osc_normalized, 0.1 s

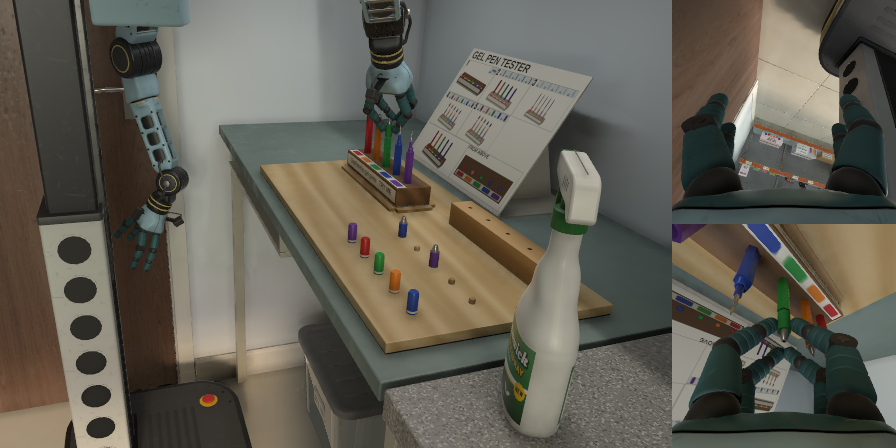R 500 -120 1061, 29 31 -91, -72 70 0, 10, tips 19 -13 131, 19 13 131, -19 6 130, -19 -6 130. L -20 283 643, -51 8 -86, 27 -93 -25, 112, tips 19 66 131, 19 -66 131, -19 -66 131, -19 66 131. Base. Camera 15 -1149 1323, 32 86 -40, 94 -32 5

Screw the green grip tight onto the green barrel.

[0.008, -0.019, 0.001, 0.000, 0.003, -0.334, 1.00, 0.000, 0.000, 0.000, 0.000, 0.000, 0.000, 0.000, 0.000, 0.000, 0.000, 0.000, 0.000, 0.000, 0.000, 0.000, 0.000, 0.000, 0.000, -1.00, 0.000, 0.000, 0.000, 0.000, 0.000, 0.000, 0.000, 0.000, 0.000, 0.000, 0.000, 0.000, 0.000, 0.000, 0.000]
